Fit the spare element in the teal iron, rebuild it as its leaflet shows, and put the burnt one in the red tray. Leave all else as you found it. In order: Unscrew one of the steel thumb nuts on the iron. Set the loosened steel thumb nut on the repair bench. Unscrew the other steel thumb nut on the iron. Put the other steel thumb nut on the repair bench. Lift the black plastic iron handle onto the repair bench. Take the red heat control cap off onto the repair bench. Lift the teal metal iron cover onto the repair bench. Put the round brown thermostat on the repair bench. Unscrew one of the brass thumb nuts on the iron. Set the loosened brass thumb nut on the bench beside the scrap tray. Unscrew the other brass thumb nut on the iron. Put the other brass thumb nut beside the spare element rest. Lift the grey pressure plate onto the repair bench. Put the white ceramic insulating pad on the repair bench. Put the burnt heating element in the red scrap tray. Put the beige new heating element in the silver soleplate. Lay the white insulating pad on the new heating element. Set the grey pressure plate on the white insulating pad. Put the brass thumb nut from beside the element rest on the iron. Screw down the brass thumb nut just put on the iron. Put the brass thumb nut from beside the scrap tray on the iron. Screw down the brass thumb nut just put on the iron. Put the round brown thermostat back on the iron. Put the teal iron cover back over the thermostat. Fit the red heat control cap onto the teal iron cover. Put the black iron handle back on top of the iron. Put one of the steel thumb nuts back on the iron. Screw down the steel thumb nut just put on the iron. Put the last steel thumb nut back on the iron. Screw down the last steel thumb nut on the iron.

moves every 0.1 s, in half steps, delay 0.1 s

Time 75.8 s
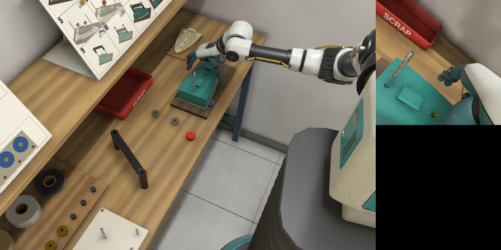C553 R522742493499600500410499543096t515488623i523606624m506606625r490540566l478539560e610683439

R500542503
R500526497
hold
hold
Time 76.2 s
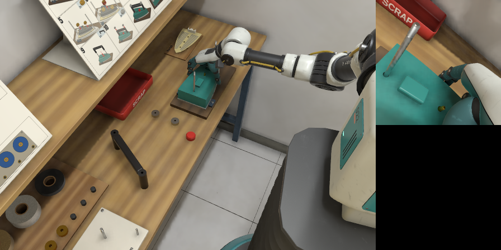C553 R522748494500600500410500544096t515488623i523606624m506606625r490540566l478539560e607685437

hold
hold
hold
R501496496
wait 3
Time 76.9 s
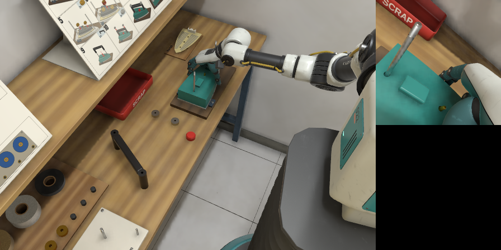C553 R522748494500600500410500544096t515488623i523606624m506606625r490540566l478539560e607685437

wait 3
R500494500t500513501i500487501m500491500
Rt500517501i500483501m500488500
Rt500514501i500493501m500488500
Rt500507502i500494502m500499501
Rt500518502i499485503m500493501r500500498l500501498
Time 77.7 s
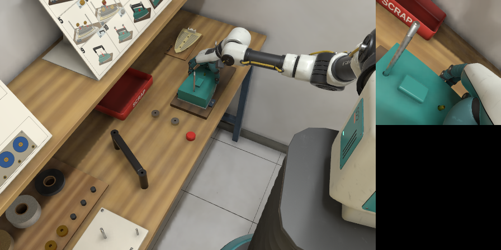C553 R522748494500600500410500544090t516496624i524602624m506599625r490540566l478539560e607685437

Rt500531501i499478503m500486500r500500497l501500497
R500496497t501537499i499477502m500484499l501501497
Rr500500497l501501497
Rr500500497
R500494497l500500498
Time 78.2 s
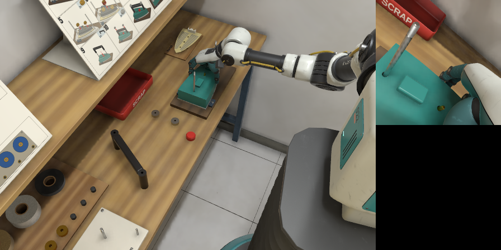C553 R522747494500600500410500544088t515496624i524600625m507597626r490540562l479540556e607685437

R501488498r500500497l500500498
R500478500
R500470500t502536500i498478502r500501497l500501498
R500472497
